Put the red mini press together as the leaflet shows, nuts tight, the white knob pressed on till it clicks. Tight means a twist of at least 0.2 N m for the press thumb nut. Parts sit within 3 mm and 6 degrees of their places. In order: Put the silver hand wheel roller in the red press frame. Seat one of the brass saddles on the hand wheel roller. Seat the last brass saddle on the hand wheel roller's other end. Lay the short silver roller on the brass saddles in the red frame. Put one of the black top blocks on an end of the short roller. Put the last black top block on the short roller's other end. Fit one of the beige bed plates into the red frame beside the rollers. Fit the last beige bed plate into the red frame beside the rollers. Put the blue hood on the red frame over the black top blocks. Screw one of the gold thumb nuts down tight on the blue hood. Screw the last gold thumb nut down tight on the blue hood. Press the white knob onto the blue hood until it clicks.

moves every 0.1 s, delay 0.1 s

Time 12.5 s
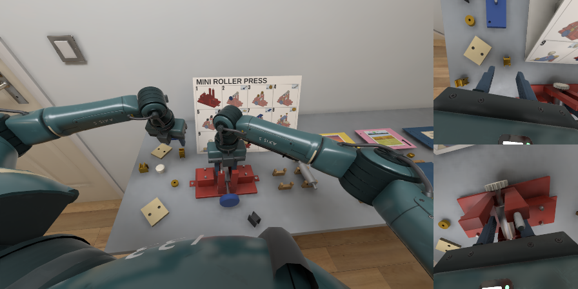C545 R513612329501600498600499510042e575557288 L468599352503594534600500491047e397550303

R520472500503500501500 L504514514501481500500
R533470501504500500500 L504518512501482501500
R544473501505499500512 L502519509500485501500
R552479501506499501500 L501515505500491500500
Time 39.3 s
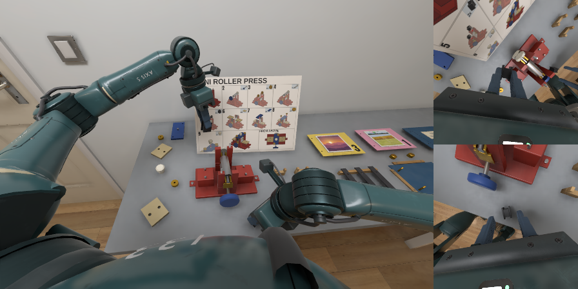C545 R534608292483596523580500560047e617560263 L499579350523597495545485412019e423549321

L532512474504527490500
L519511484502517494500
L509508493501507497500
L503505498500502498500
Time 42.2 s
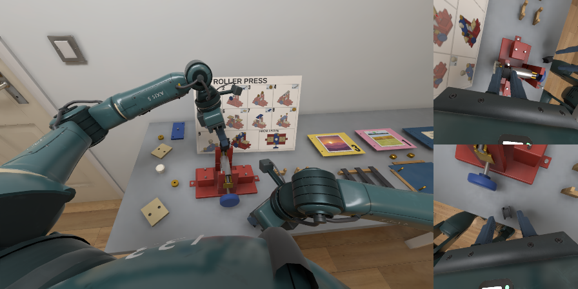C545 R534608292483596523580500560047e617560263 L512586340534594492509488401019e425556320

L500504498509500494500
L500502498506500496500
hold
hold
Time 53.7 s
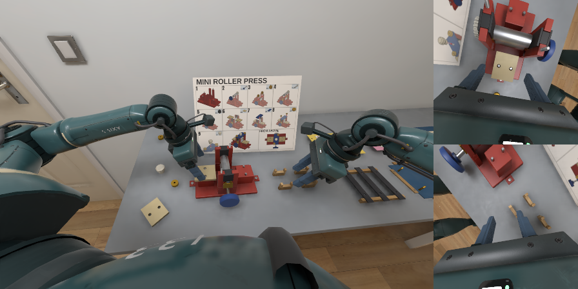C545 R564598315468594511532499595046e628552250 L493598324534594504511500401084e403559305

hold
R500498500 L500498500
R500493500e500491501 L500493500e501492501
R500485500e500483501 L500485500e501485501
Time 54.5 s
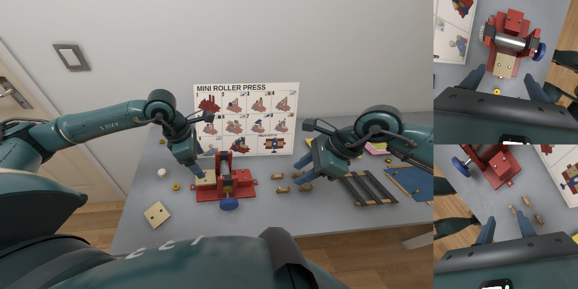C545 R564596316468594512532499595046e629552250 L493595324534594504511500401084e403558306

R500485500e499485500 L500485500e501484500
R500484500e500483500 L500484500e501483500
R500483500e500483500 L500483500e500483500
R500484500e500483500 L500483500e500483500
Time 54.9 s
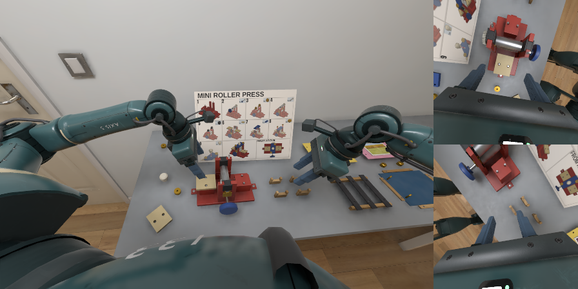C545 R564596316468594511532499595046e629552250 L493595324534594504511500401084e403558306

R500484500e500483500 L500484500e500483500
R500484500e500484500 L500485500e500484500
R501486500e500485500 L500486501e500485500
R500492500e499488499 L500492501e500487499
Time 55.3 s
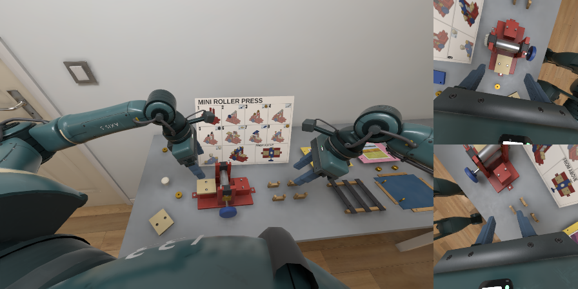C545 R564596316468594512532499595046e629552250 L493595324534594504511500401084e403558306

L500498500
R500501500
hold
hold
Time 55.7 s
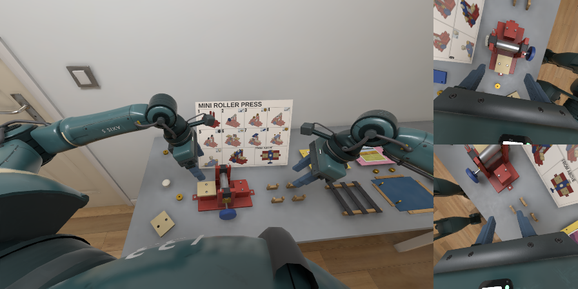C545 R564599315468594511532499595046e628552250 L493598324534594504511500401084e403558306

L494504495499504500500
L486511488499510501500
L476520480500517501500
L467528474500522501500
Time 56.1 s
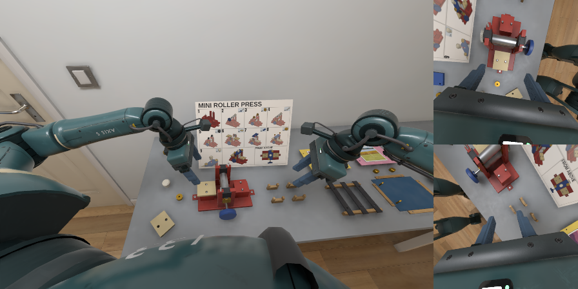C545 R564598315468594511532499595046e628552250 L489601321533594500501500400084e400558303

L462535469500526502500
L461538468500529502500
L460539468500530502500
L461540469500529502500
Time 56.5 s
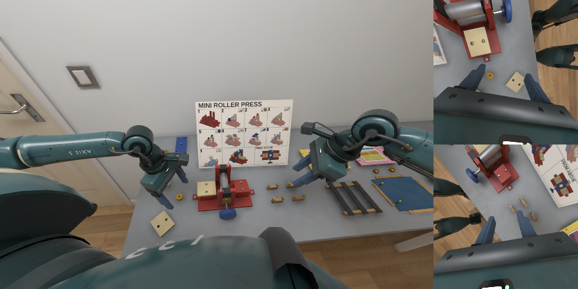C545 R564598316468594511532499595046e628552250 L473616308529595488461500408084e389553291

L467538474501525501500
L473534480501520501500
L483524487500513501500
L492514494500506501500
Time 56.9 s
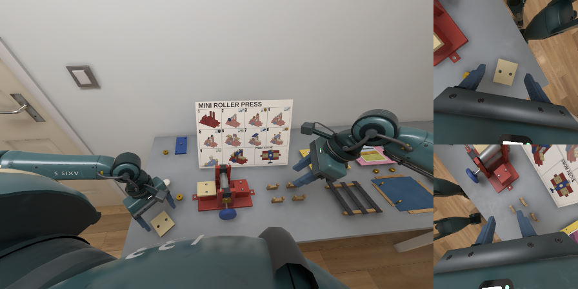C545 R564598316468594511532499595046e629552250 L460632297522596480433500426084e384550284

L497507498500502500500
hold
hold
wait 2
L502506501500500500492
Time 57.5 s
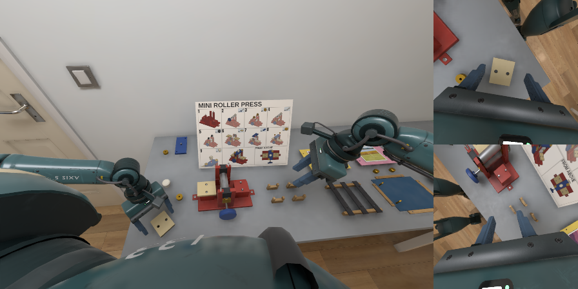C545 R564598316468594511532499595046e628552250 L459635296521596479430500428084e384550283

L503514502
L502521502
L501523501
L501520500
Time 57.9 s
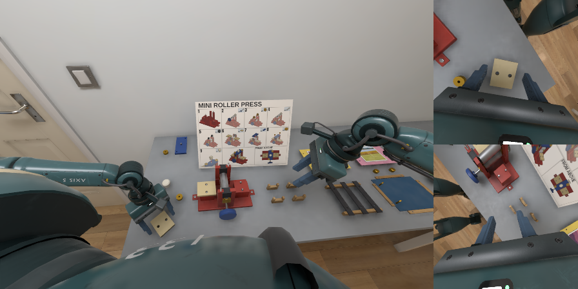C545 R564598316468594511532499595046e628552250 L459640297521596479430500428076e385554285

L500513500501500501460
L500506500500500500460
L500502500500500500460
L500500500500500500460
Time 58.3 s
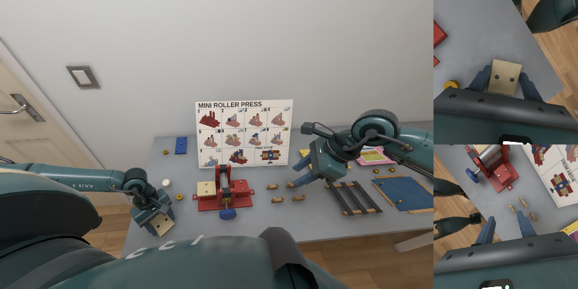C545 R564598316468594511532499595046e628552250 L460646297521596479430500428058e387558286

L500499500500500500490
L500494501500499500490
L501487502500499500490
L502477508500498500500
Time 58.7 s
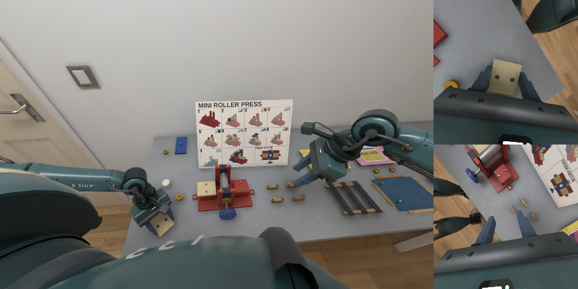C545 R564598316468594511532499595046e628552250 L460646297521596479430500428057e387557286

L504468515500495500500
L510460524500492500500
L516456530500490500500
L525456530500488500500
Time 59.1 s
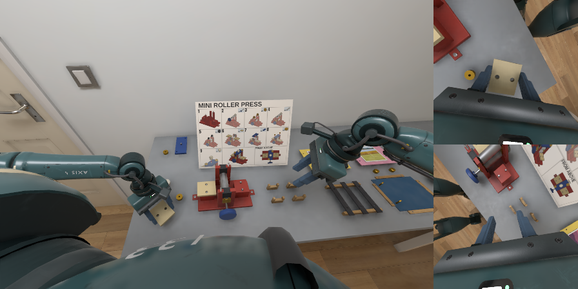C545 R564598316468594511532499595046e629552250 L462632304522596481436500423057e386552286

L534458527500487500500
L542461523500487500500e524512530
L547464520501487500500
L551468516501488500500
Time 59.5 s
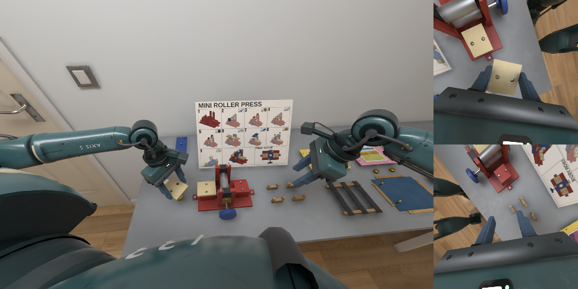C545 R564598316468594512532499595046e629552250 L476614315525596485451499413057e393556295

L555472513500488499500
L557476511500487499500
L559481509501487500500
L560488507501488500500
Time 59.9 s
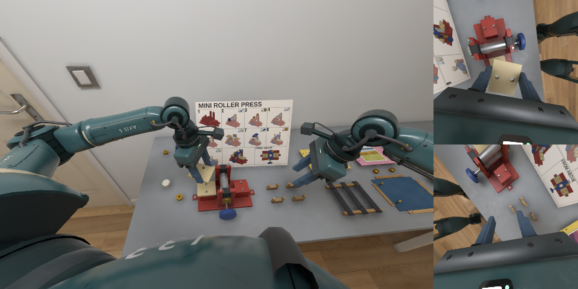C545 R564598315468594511532499595046e628552250 L499601321527596490469499405057e412562311

L560495506501487500500
L556507506501487499500
L549521506501488499500
L535536507500488499500
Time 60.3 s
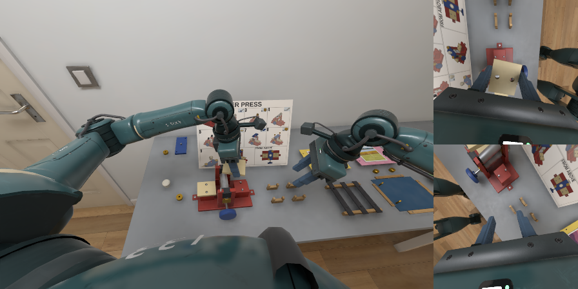C545 R564598316468594511532499595046e628552250 L524599325528596496487500401057e437565321

L520546508500488499500
L506548507501490499500
L498544505501492500500
L496531503500495500500
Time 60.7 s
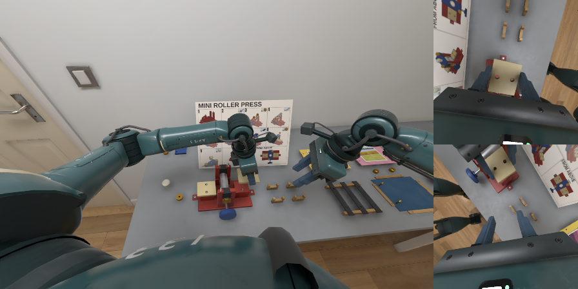C545 R564598316468594511532499595046e628552250 L535617328529596501505500400057e446573319

L497518501500498500500
L498508501
L499503500
hold
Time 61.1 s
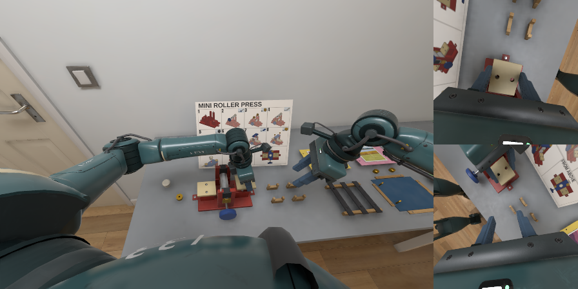C545 R564598316468594511532499595046e628552250 L534626329529596503509500400057e445577317

hold
hold
L500500500
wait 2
L499502500
L498504500500499499500
L496506500
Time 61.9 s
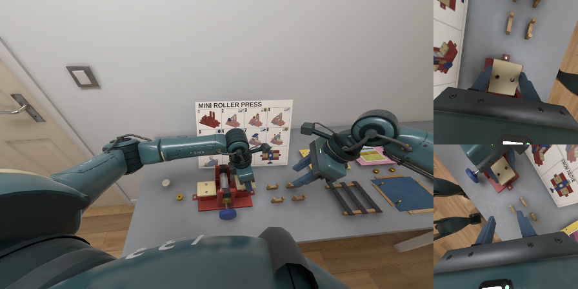C545 R564598316468594511532499595046e628552250 L534626329529596503509500400057e444577317

L495508500
L496509501
L498509501
L499508500
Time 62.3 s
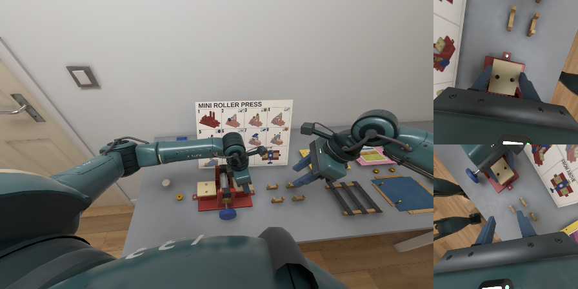C545 R564598316468594511532499595046e628552250 L532630329530595503510500401057e442578315

L500506499
L501504500500500499500
L501503500
hold
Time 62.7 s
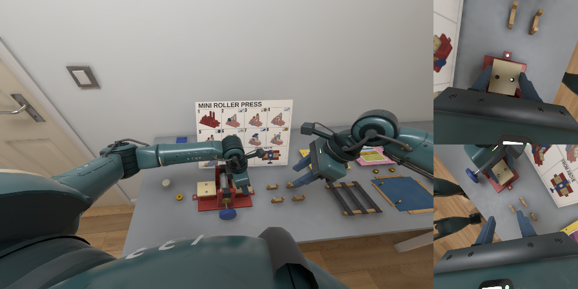C545 R564598316468594511532499595046e628552250 L532633329530595503510500401057e442580315

L500501500
hold
hold
L500501500500500500512
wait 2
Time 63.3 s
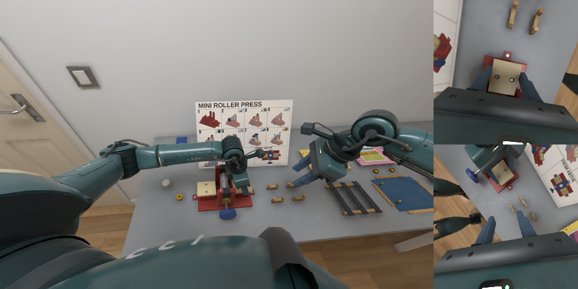C545 R564598316468594511532499595046e628552250 L532633329530595503510500401064e442580315

hold
L500496500
L499491501
L495482504
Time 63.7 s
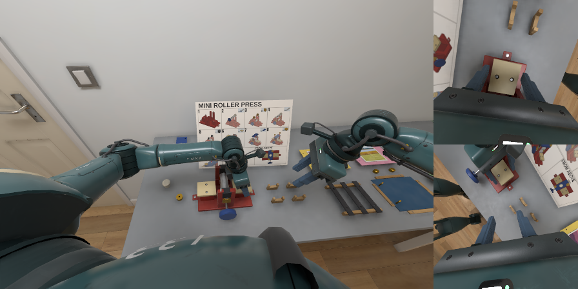C545 R564598316468594511532499595046e628552250 L532632329530595503510500401069e442580315

L490471510
L481465518499499500500
L472464526499498500500
L462469531500494501515
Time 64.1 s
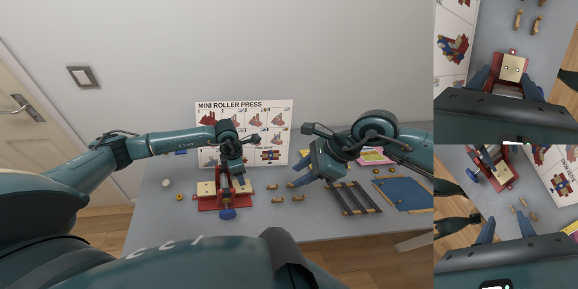C545 R564598316468594511532499595046e628552250 L526619335530595503511499401069e438574317

L454476533500488502500
L449482535499482503500
L446488535499475503500
L445494536500470503500
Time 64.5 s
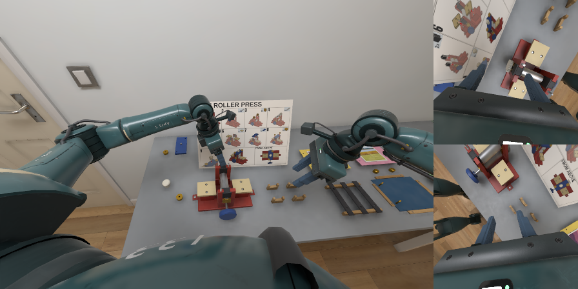C545 R564598316468594511532499595046e628552250 L505609350526596508532499405084e424566316

L445499536501469503500
L446504538502468503500
L447508539503467502500
L450514540504467500500
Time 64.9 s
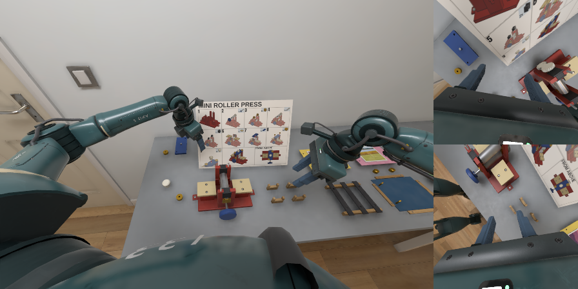C545 R564598316468594512532499595046e628552250 L481609366516597520573502432084e413563312

L455520542504468499500
L461527543505468499500
L471533543507468498500
L480538540507471498500
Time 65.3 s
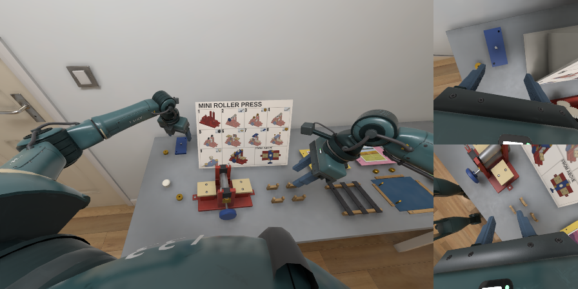C545 R564598316468594512532499595046e629552250 L462619384505595531597503475084e411564310

L488538534506475498500
L495532524505482498500
L499522513504491499500
L501512505502496500500
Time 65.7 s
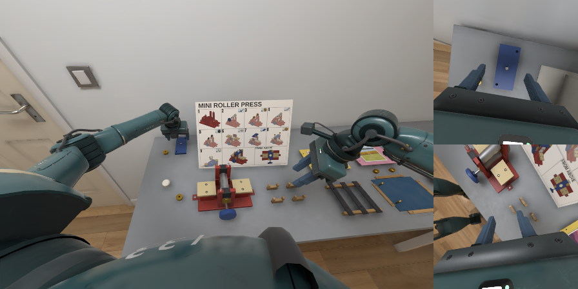C545 R564598315468594511532499595046e628552250 L457634398496593537600500509084e421571313

L502505502
hold
hold
hold
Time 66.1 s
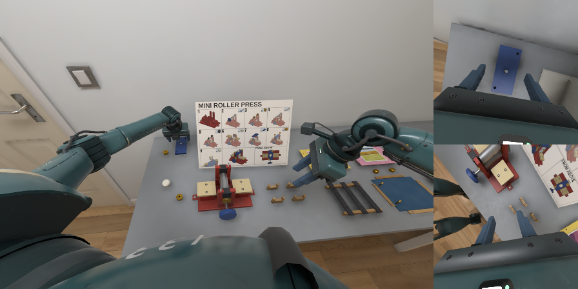C545 R564598316468594511532499595046e628552250 L457636399495592538599500511084e423572313

hold
L501505501500501500492
L502512501
L503519501501500499500
L502522501
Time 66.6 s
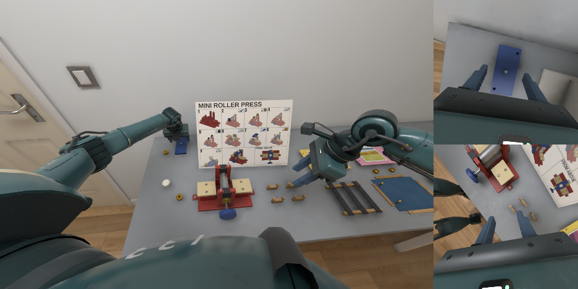C545 R564598316468594511532499595046e628552250 L458637399496592538599500510076e425573313

L501518500
L500512500500501500460
L500506500500500500460
L501501500500500500460
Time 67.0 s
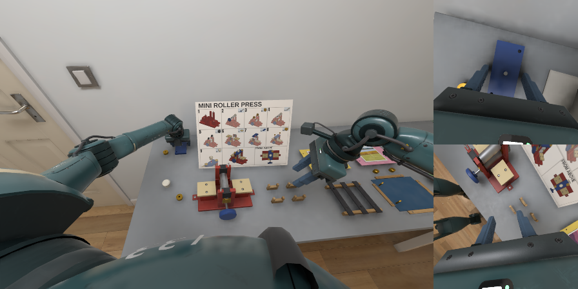C545 R564598316468594511532499595046e628552250 L458646399497592539599499510067e428576313

L500499500500500501460
L500499500500500500490
L500494500500500500490
L499487498499499500490
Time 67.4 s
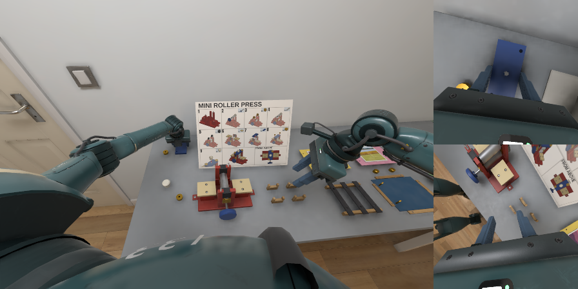C545 R564598315468594511532499595046e628552250 L458646399496592539599500510057e428576313

L498476490495497499500
L496467479489494499500
L497462465483491499500
L502461453479488498500
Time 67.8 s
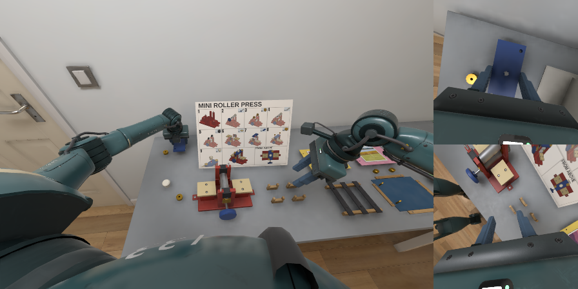C545 R564598316468594511532499595046e628552250 L457637394495595531599500515057e423572313

L512464448479488498500
L522466447482490499500e494490502
L532471448487494499500
L538476450492497499500
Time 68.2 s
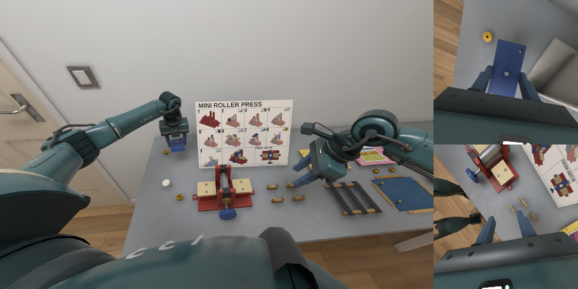C545 R564598315468594511532499595046e629552250 L462621373495600503595504530057e418567313

L543480453498500500500
L545484455505503500500
L547487457511506501500
L547489460516509501500
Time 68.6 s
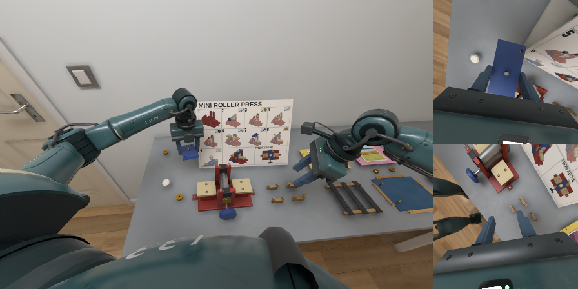C545 R564598315468594511532499595046e628552250 L480612352495600501595504530057e419568313

L546490462520511501500e521499510
L542492466520511501500e524493513
L531494474516509500500e522490512
L519497484510506500500e515490509
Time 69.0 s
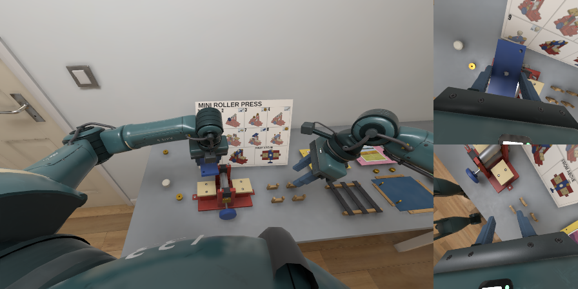C545 R564598316468594511532499595046e628552250 L499608336495596529599501516057e428568317

L509499492505504500500e509490506
L503499497502502500500e504493503
L501500499e501497501
Le501498501
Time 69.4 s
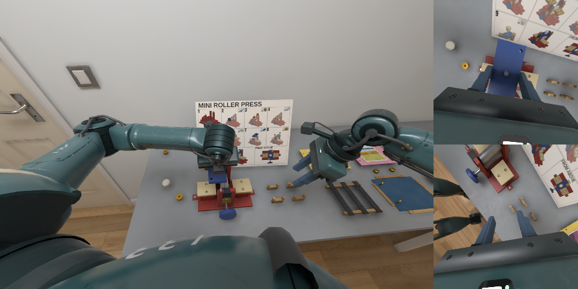C545 R564598316468594511532499595046e628552250 L505607331497592539600499510057e433564320

hold
hold
hold
hold
L503500498
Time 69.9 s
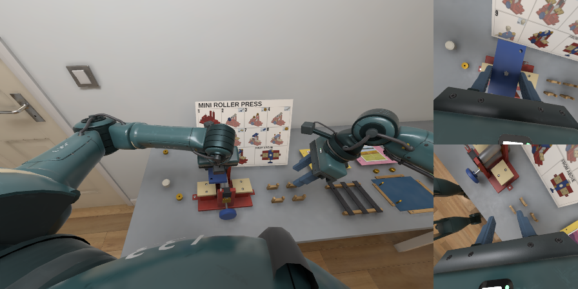C545 R564598316468594511532499595046e628552250 L505607331497592539600499509057e433563321

L508501496
L513503493e514498504
L515504492499499500500e516493506
L513505493e514497504
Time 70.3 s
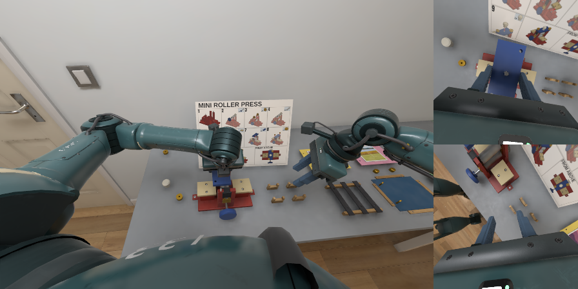C545 R564598316468594512532499595046e628552250 L509608329497592539600500510057e436564321

L509506495e509502501
L504507497500500499500
L501507499
L500506500
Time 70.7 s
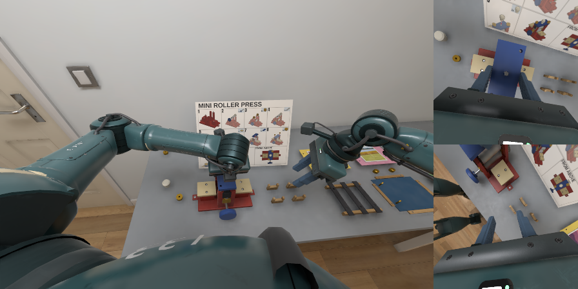C545 R564598316468594511532499595046e628552250 L512611327497592538599499511057e441564322

L500503500
L500501500
hold
hold
L500502500
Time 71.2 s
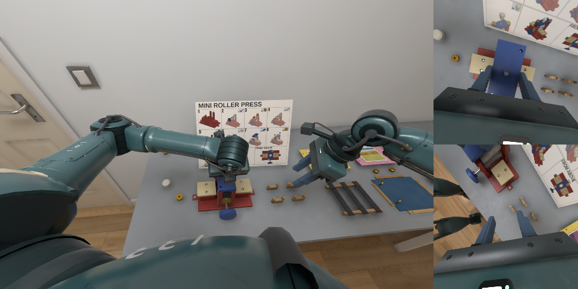C545 R564598316468594511532499595046e628552250 L512613327497593538599499510057e441565322

L500505500
L500508500
L500508500
L500506500
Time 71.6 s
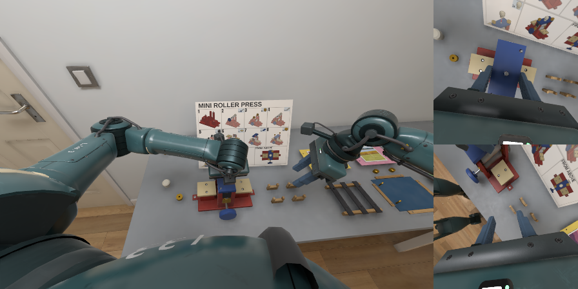C545 R564598316468594511532499595046e628552250 L512615327497592538599499511057e440565322

L500503500500500500515
hold
hold
L500501500
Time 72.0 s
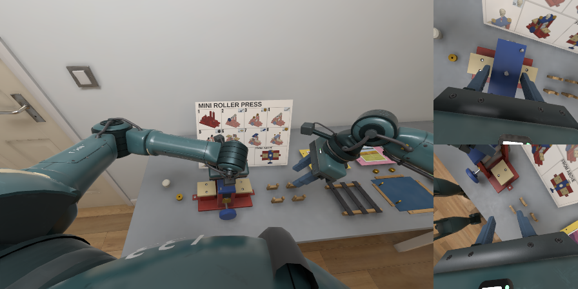C545 R564598316468594511532499595046e628552250 L512616327497593538599499511070e440566321

L500499500
L500494499
L498488500
L490483506498499500500
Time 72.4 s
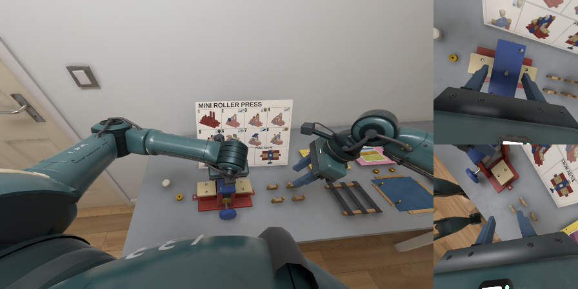C545 R564598315468594511532499595046e628552250 L512615327497593538599499510072e440566321

L481482514497499500500
L468486524495498500500
L458492532494497500480
L453497537493497499500
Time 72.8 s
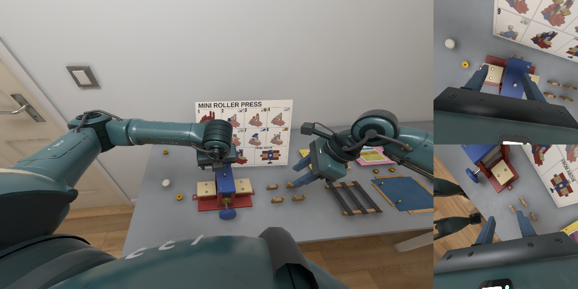C545 R564598316468594512532499595046e628552250 L501608335496594533599499513072e431561321

L451502539493497499500
L450506539493497500500
L451508539493497500500
L452511539493497499500
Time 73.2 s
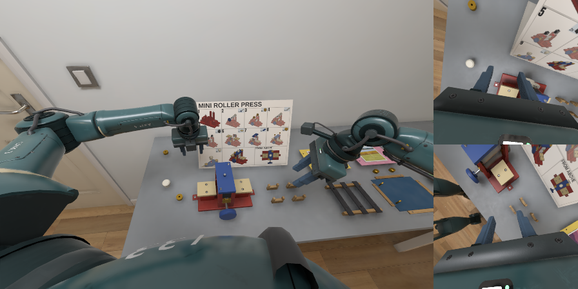C545 R564598316468594512532499595046e629552250 L480609351496597522598500517052e413556314

L451515539493497499500
L453519537493497499500
L454522536494497499500e499499500
L456526534494497499500
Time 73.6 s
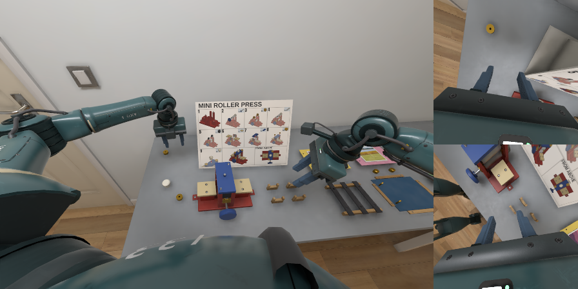C545 R564598316468594512532499595046e629552250 L459616368498599511597500522052e407555310

L458530532494497499500
L465533527494498500500
L474532521495498500500
L485524512
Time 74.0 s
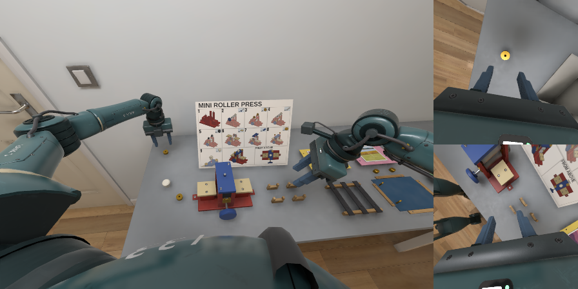C545 R564598315468594512532499595046e629552250 L442629382499600501597500526052e412558313

R500500500 L493515505499500500500
L498508502
hold
hold
